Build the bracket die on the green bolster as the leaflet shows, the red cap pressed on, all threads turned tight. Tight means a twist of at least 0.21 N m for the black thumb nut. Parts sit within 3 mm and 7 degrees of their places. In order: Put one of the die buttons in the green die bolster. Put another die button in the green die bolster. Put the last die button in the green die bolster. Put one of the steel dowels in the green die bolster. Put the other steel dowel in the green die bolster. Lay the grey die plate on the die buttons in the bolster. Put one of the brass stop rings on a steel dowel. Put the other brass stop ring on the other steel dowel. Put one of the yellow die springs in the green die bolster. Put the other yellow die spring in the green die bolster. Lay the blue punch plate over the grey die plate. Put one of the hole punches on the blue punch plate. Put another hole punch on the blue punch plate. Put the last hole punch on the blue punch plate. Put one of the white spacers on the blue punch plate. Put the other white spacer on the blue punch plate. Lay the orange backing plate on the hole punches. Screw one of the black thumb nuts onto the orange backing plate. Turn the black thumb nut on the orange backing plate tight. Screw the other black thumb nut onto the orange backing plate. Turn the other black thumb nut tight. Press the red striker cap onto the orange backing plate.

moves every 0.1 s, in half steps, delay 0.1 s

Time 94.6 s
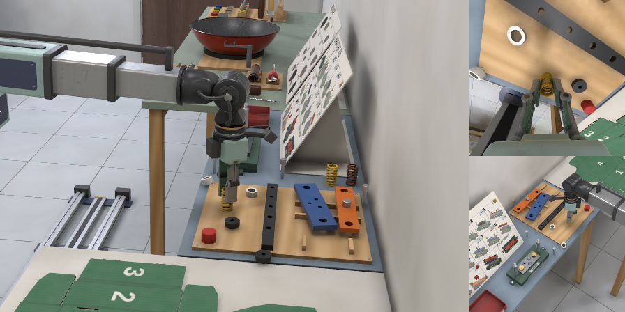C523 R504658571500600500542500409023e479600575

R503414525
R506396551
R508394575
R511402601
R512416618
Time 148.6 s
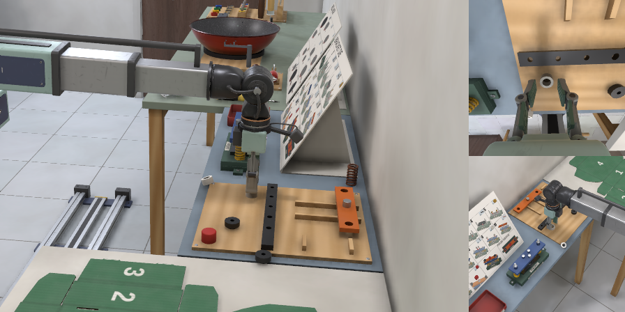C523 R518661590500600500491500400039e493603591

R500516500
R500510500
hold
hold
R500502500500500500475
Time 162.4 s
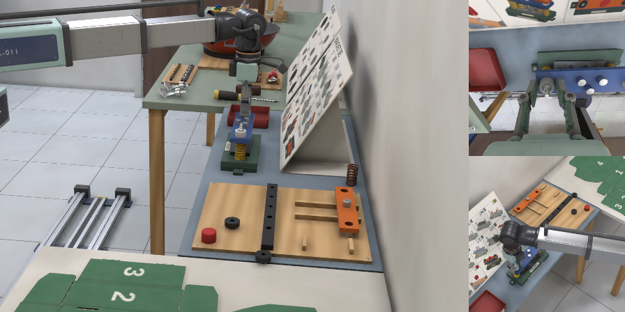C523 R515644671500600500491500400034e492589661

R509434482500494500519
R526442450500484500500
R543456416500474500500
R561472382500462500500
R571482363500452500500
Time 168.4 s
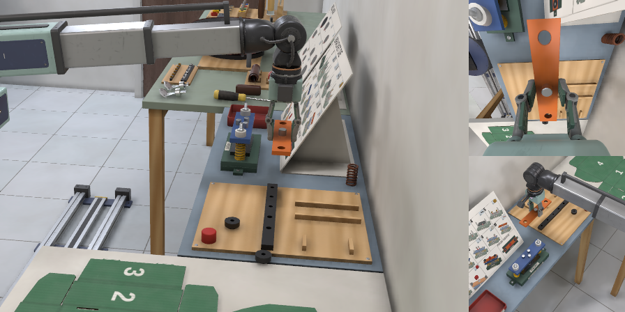C523 R532635604500600500600500491039e507580603

R431486631
R438488635
R446492638
R453494638
R464498631
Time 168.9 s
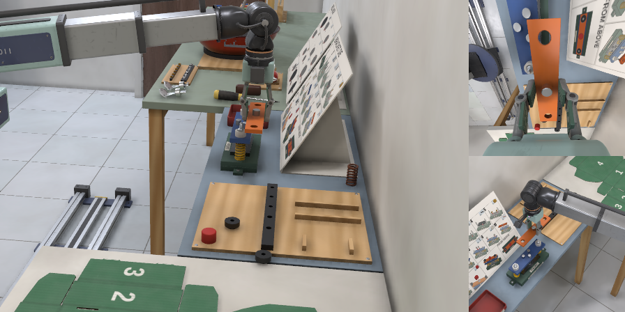C523 R519633629500600500600500491039e494578625

R473502617
R483512586
R491518553
R495516523
hold
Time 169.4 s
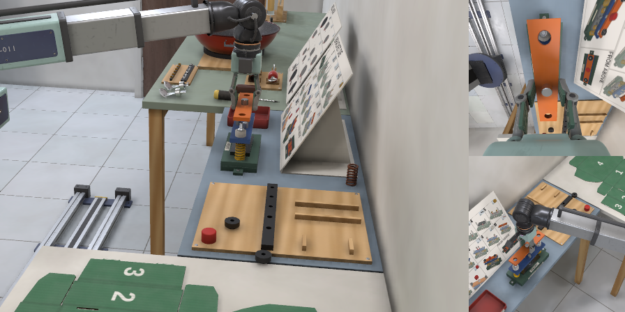C523 R513634650500600500600500491039e489580643

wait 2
R500496500
hold
R500496500
R500502500
R500510500
R500520500
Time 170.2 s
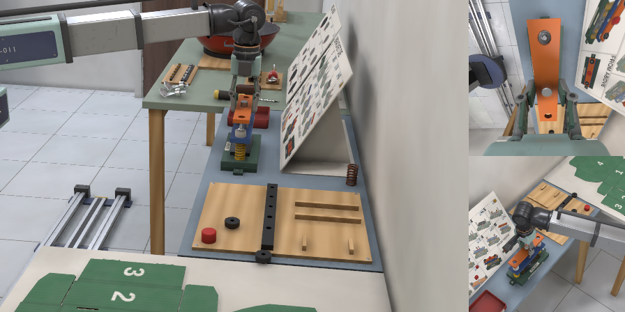C523 R513636651500600500600500491039e489581644

R498526499
R498526499
R498522499
R500514500
hold
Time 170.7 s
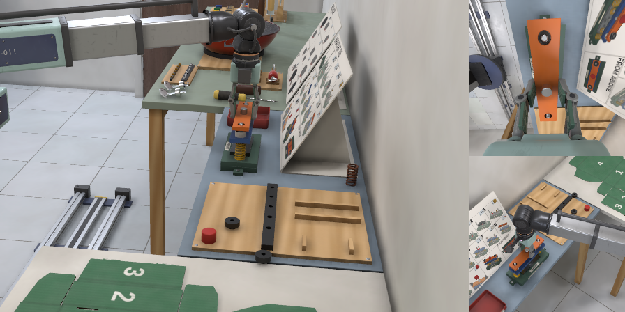C523 R513641651500600500600500491039e489586644

hold
hold
R500500500500500500510
R500500500500500500507
hold
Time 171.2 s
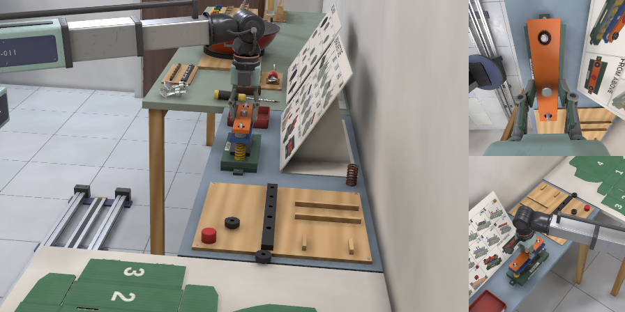C523 R513642651500600500600500491047e489587644

hold
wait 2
R500488500
R500470500
R500446500
R499432494
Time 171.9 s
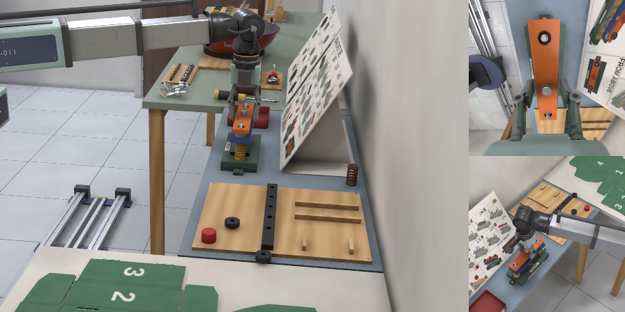C523 R513641651500600500600500491047e489585644

R497442470
R495466440
R493492404
R491506377
R490516360
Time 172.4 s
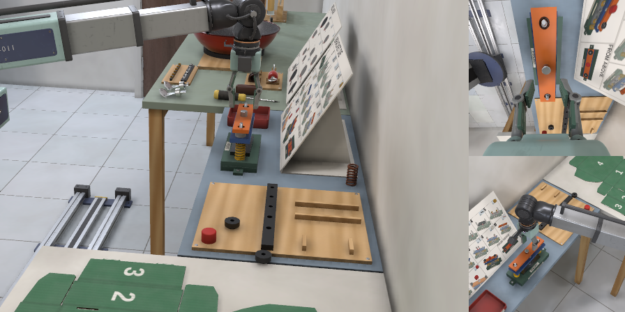C523 R513632644500600500600500491047e489578638

R488520352
R489524350
R489526350
R489528350
R489530350
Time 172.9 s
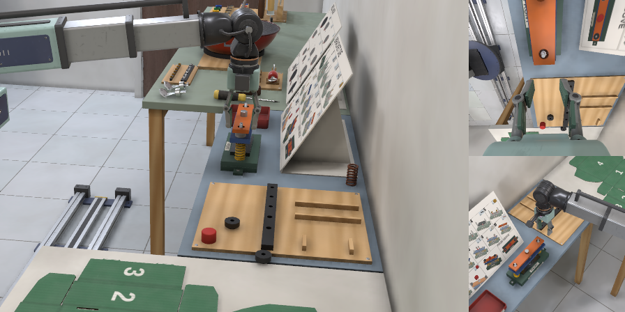C523 R511636616500600500600500491047e486581613

R489530350
R488532352
R488534352
R489538354
R489542354
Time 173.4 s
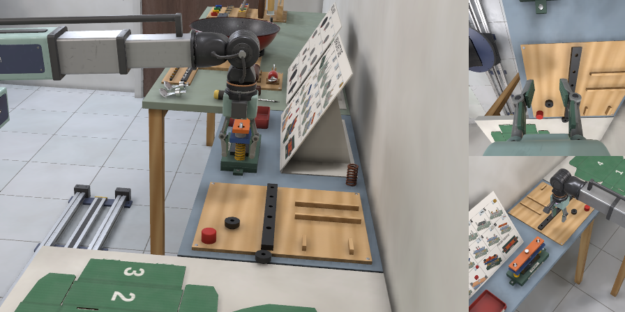C523 R509642587500600500600500491047e484586588

R489548357
R490554367
R492560383
R493558416
R495548450
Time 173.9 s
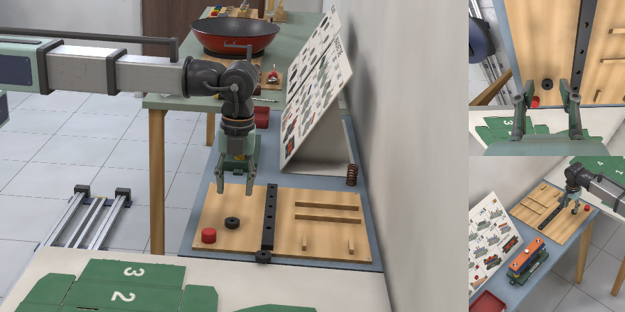C523 R507651559500600500600500491047e483595564

R498532477
R500518493
hold
R500502500
hold
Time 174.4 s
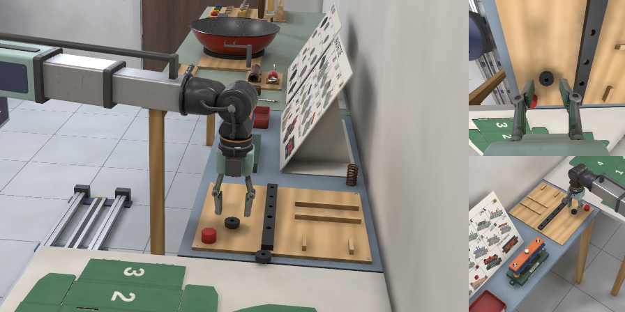C523 R507658553500600500600500491047e482600559

hold
R500506500
R500512500
R500524500
R499532502
R499534502
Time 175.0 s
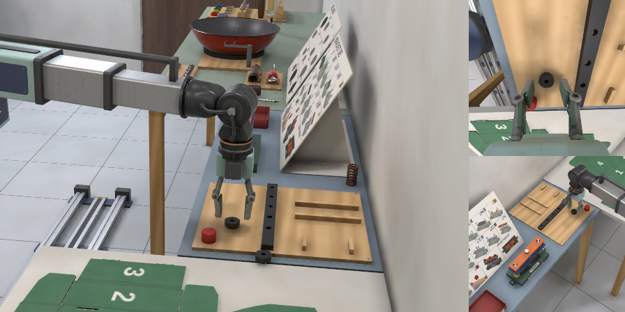C523 R507660553500600500600500491047e482601559

R500528500
R500518500
hold
hold
hold
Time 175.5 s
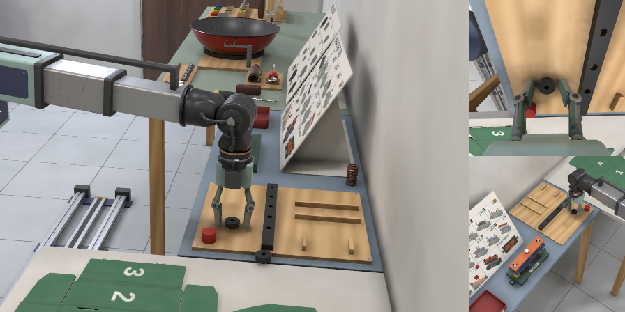C523 R507664553500600500600500491047e482606559

R500500500500500500472
hold
hold
hold
hold
hold
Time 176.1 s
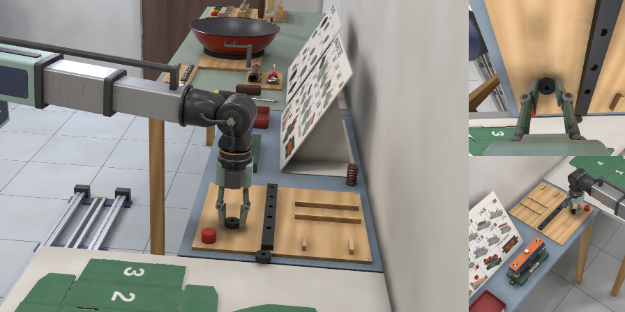C523 R507664553500600500600500491029e482606559

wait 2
R500488500
R499470502500496500500
R501436510500488500500
R502408523500476500500
R503390544500466500500
R504392566500458500500
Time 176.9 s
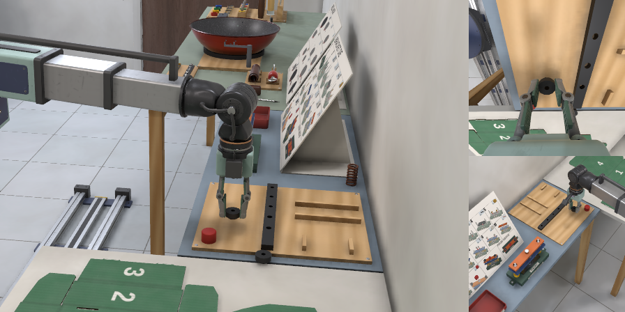C523 R507657554500600500600500496029e482599560

R503404582500452500500
R505420590500450500500
R507436596502450501500
R506448597502450501500
R506456597502450501500
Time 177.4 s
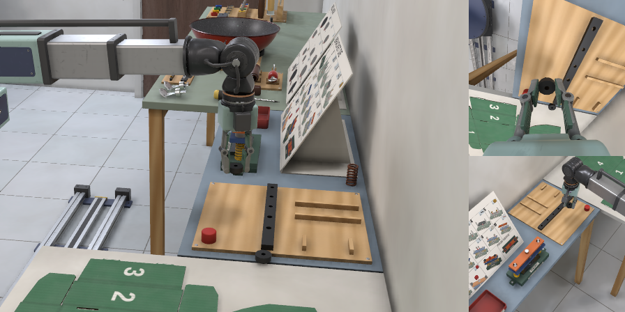C523 R507639569500600500596500527029e483584573

R506464597500448500500
R507470599500450500500
R506474600500450500500
R507478603500450500500
R506482605500448500500
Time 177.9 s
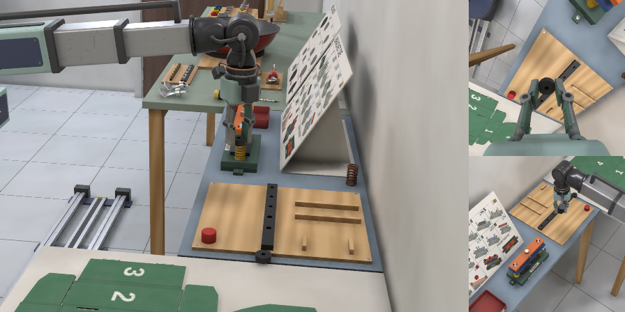C523 R509631589500600500582500557029e484577590

R508486608500450500500
R508490613502450501500
R507494622502450501500
R507500629502450501500
R507510629500454500500
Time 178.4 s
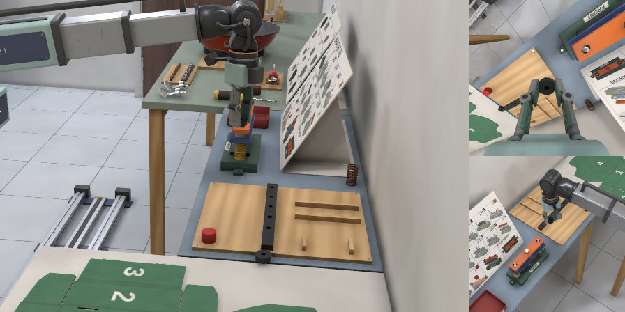C523 R510629610500600500558500582029e485575608

R508520620500462500500
R505530588501474498500
R503534551503484499500
R501526522
R500514507
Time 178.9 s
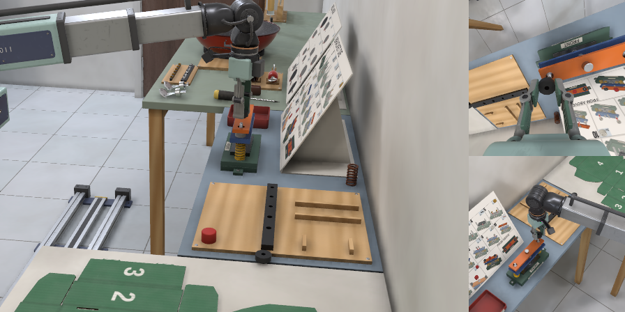C523 R511632631500600499536500593029e487578626

hold
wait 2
R500500500
R500504500
R500508500
R500512500
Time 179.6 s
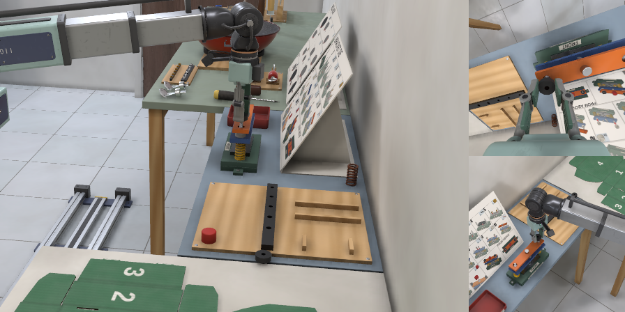C523 R511634632500600500535500594029e487580627

R500512500
R500514500
R500514500
hold
hold
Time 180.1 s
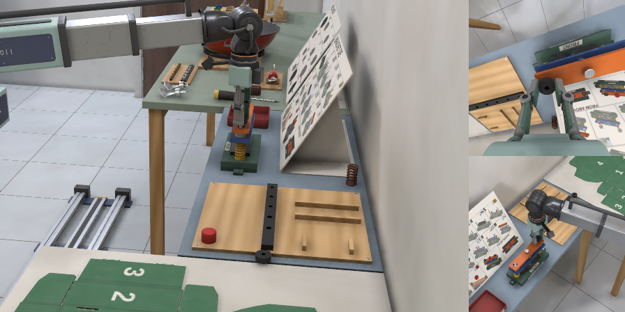C523 R511637632500600500535500594029e487582627

hold
R502502501500546500500
R502502501500594500500
R502502501500634500500
R502502501500650500500
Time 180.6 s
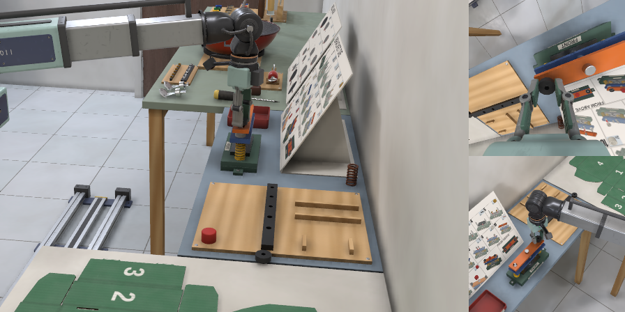C523 R511637632500600500551500586029e487582627

R500502500500654500500
R500502500500656500500
R500502500500656500500
R500502500499656502500
R500502500499656502500
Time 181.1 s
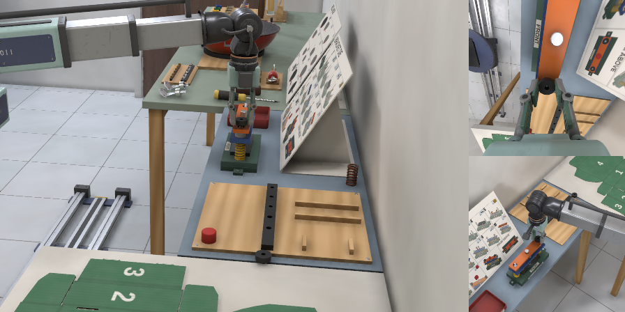C523 R511637632500600500600500501029e487583627

R500502500499658502500
R500502500500658500500
R499502502500658500500
R499502502500656500500
R499502502500656500500
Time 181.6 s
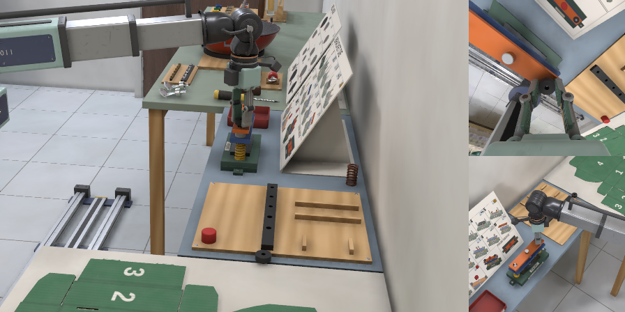C523 R511637632500600500550500414029e487583627

R499502502500656500500
R499502502502656501500
R499502502502658501500
R499502502500658500500
R499502502500658500500
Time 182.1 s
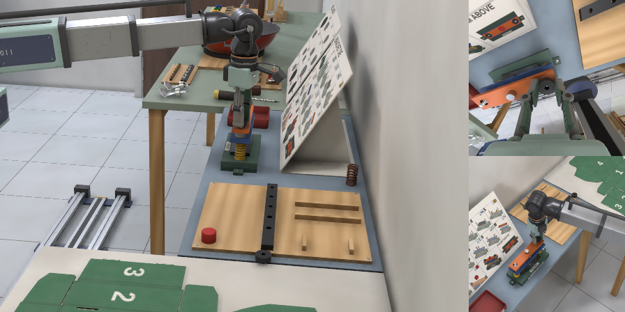C523 R511637632500600500450500413029e487583627

R498502503500656500500
R498502503500656500500
R498502503500656500500
R499502502500656500500
R501502503500656500500
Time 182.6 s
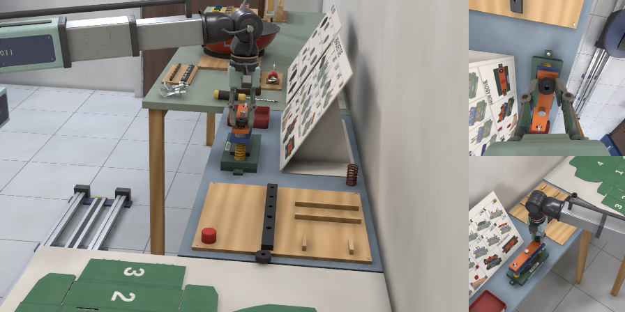C523 R511637632500600500400500501029e487583627

R501502503500658500500
R501502503500650500500
R501502503500610500500
R501502503500564500500
hold
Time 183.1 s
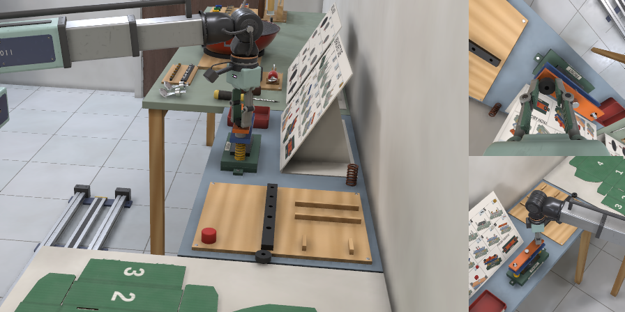C523 R511638632500600500447500585029e487583627

hold
hold
hold
R500500500500500500500
hold
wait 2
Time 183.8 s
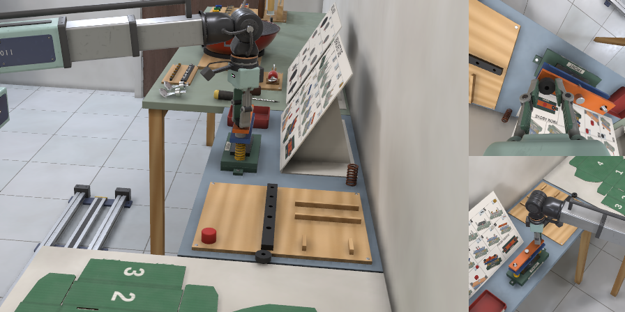C523 R511638632500600500458500591029e487583627

R500500500500500500510
hold
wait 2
R500500500500496500500
R502502501500462500500
R501502503500416500500
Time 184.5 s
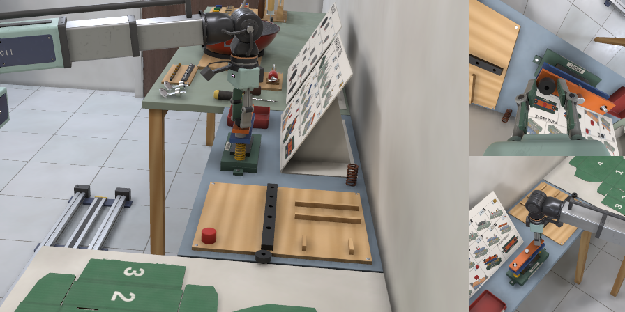C523 R511638632500600500458500591039e487583627

R501502503500376500500
R499500502500354500500
R500500500500346500500
R500500500500344500500
R500500500500344500500
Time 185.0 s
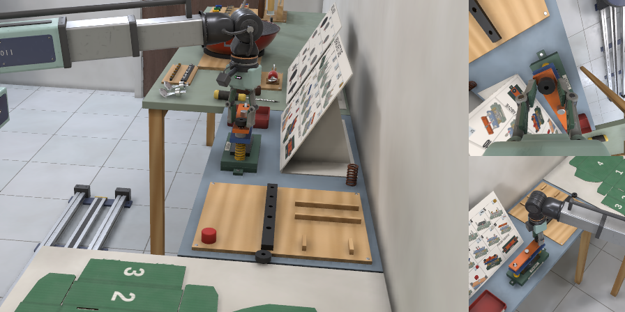C523 R511638632500600500408500538039e487583627

R500500500500344500500
R500500500500342500500
R500500500502342501500
R500500500502342501500
R500500500500344500500
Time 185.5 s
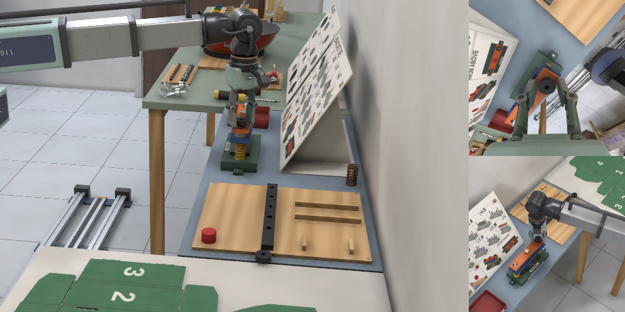C523 R511638632500600500421500438039e487583627

R500500500500344500500
R500500500500344500500
R500500500500342500500
R500500500500342500500
R500500500500342500500
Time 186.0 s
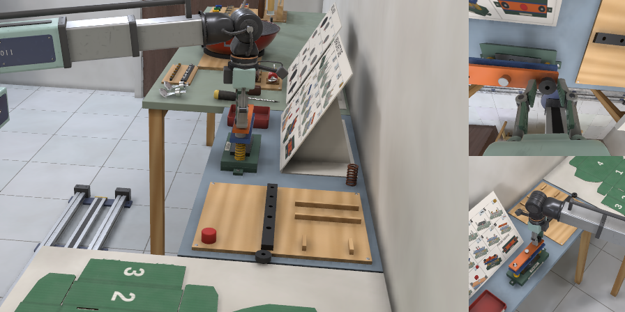C523 R511638632500600500515500401039e487583627

R500500500500344500500
R500500500500344500500
R500500500500344500500
R500500500500344500500
R500500500500342500500
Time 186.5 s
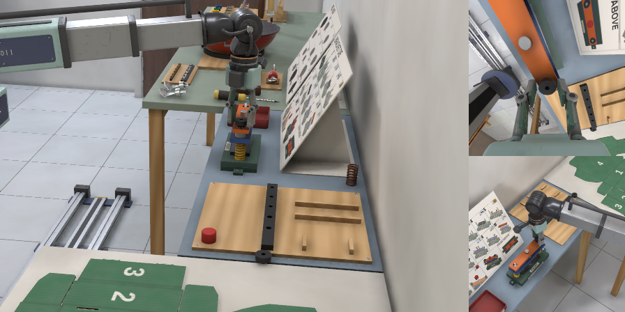C523 R511638632500600500593500464039e487583627

R500500500500342500500
R500500500500342500500
R500500500500344500500
R500500500500346500483
R500500500500382500500
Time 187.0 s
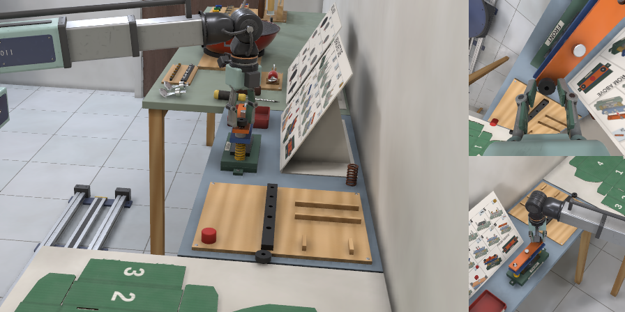C523 R511638632500600500577500564039e487583627

R500500500500426500500
hold
hold
hold
R502500501500504500500
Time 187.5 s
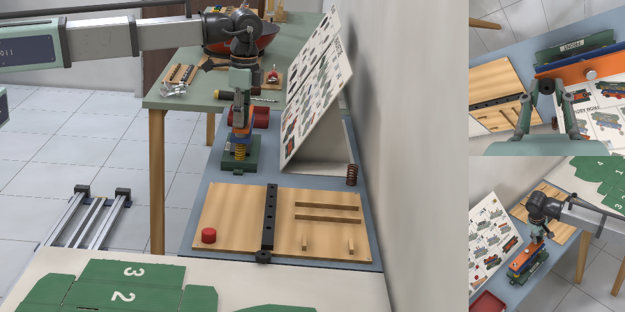C523 R511638632500600500534500594029e487583627

R502500501500538500500
R502500501500584500500
R502500501500624500500
R502500501500646500500
R500502500500654500500
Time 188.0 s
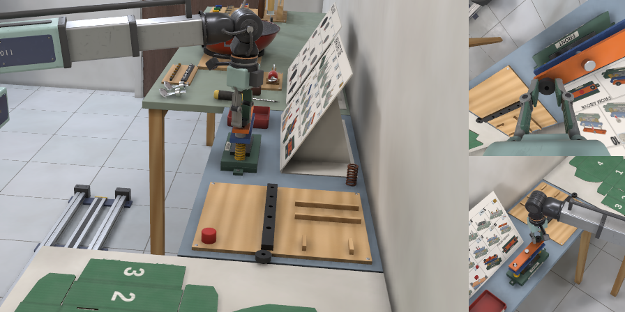C523 R511638632500600500562500578029e487583627

R500502500500658500500
R500500500500658500500
R500500500500658500500
R500500500500656500500
R500500500500656500500
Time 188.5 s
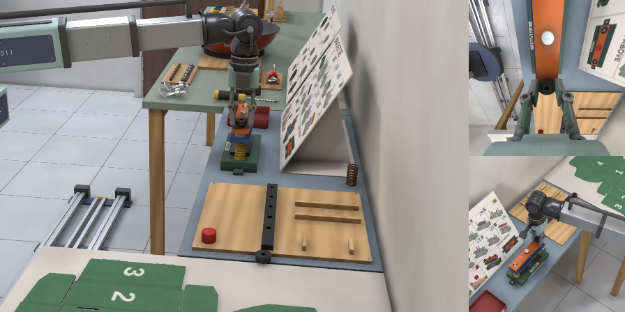C523 R511638632500600500599500485029e487583627

R500500500500656500500
R500500500500658500500
R500500500500658500500
R500500500500658500500
R500500500500658500500
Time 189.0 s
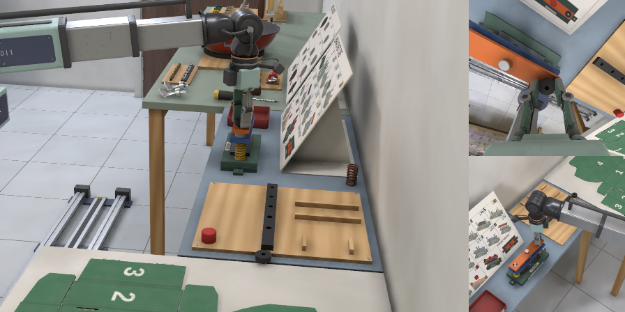C523 R511638632500600500536500407029e487583627

R499502502500658500500
R499502502500656500500
R499502502500656500500
R499500502500656500500
R499500502500658500500
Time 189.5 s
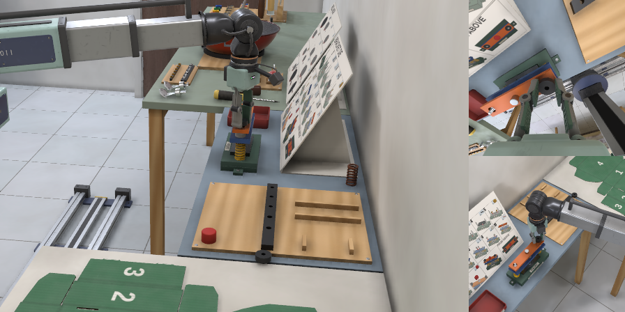C523 R511638632500600500436500423029e487583627

R499500502500658500500
R499500502500658500500
R499500502500656500500
R501500503500656500500
R501500503500656500500
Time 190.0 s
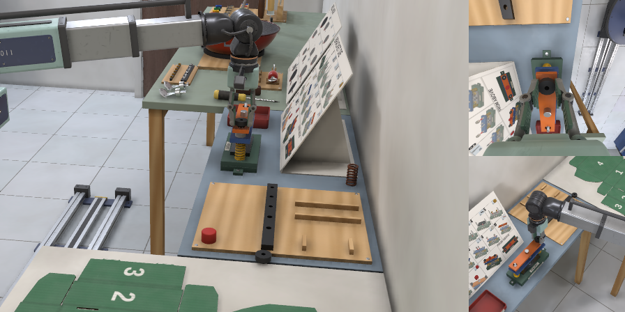C523 R511638632500600500402500518029e487583627

R501500503500654500500
R501500503500620500500
R502500501500574500500
hold
hold
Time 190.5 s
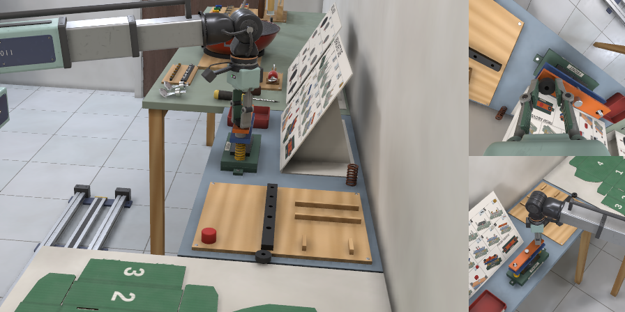C523 R511638632500600500453500588029e487583627

hold
hold
R502500501500500500510
hold
hold
hold
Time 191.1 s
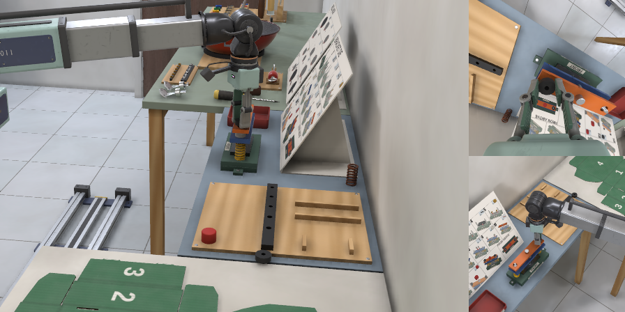C523 R511638632500600500458500591029e487583627

R500500500500496500500
R500500500500462500500
R500500500500416500500
R500500500500376500500
R500500500502354501500
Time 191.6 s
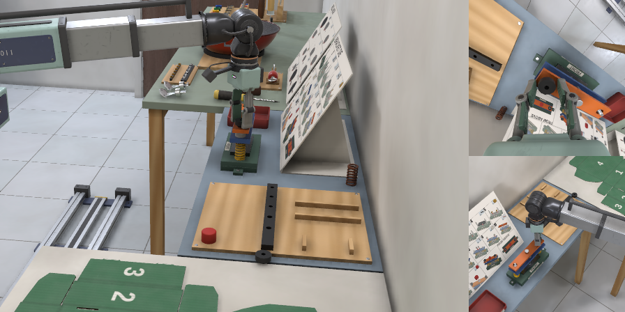C523 R511638632500600500444500583039e487583627

R500500500502346501500
R500500500500344500500
R500500500500344500500
R500500500500344500500
R500500500500344500500
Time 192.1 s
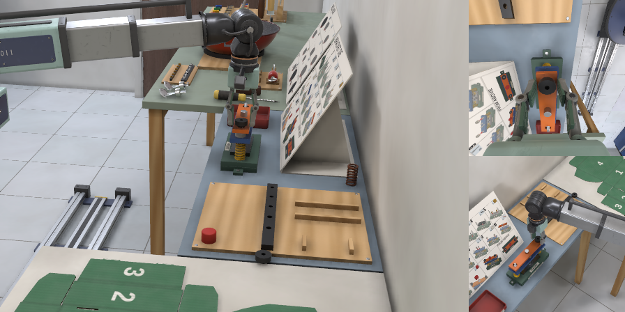C523 R511638632500600500400500497039e487583627

R500500500500342500500
R500500500500342500500
R500500500500342500500
R500500500500344500500
R500500500500344500500
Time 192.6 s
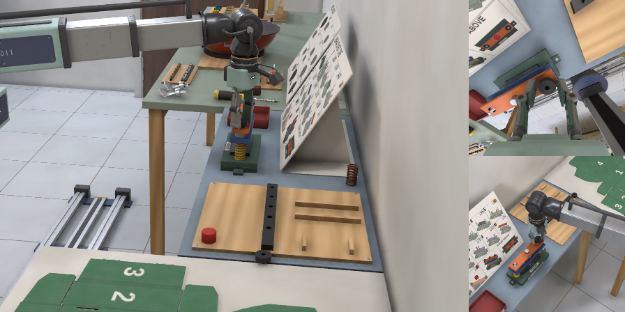C523 R511638632500600500454500411039e487583627

R500500500500344500500
R500500500500342500500
R500500500500342500500
R500500500500342500500
R500500500500344500500
